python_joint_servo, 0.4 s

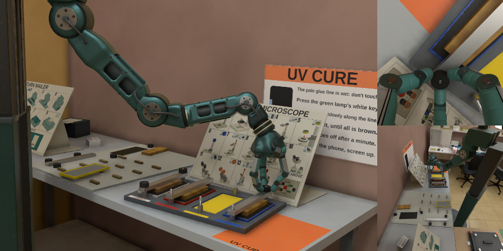R joints 11 38 66 -14 -66 -158, 630 -132 62, 0 0 -100, -85 52 0, 25, tips 0 -21 153, 18 10 153, -18 10 153. Torso joints 682. Base. Camera 237 -1385 467, 13 98 -18, 99 -13 2
arm.servo_j([0.192, 0.656, 1.144, -0.247, -1.144, -2.761])
arm.gripper.move(0.025)
arm.move_thumb(0.000, -0.021, 0.153)
arm.move_index(0.018, 0.010, 0.153)
arm.move_middle(-0.018, 0.010, 0.153)
torso.move(0.682)
base.move(0.000, 0.000, 0.000)

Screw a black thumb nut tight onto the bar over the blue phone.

arm.servo_j([0.122, 0.793, 0.870, -0.630, -1.363, -1.979])
arm.gripper.move(0.006)
arm.move_thumb(0.000, 0.001, 0.140)
arm.move_index(-0.011, -0.006, 0.133)
arm.move_middle(0.011, -0.006, 0.134)
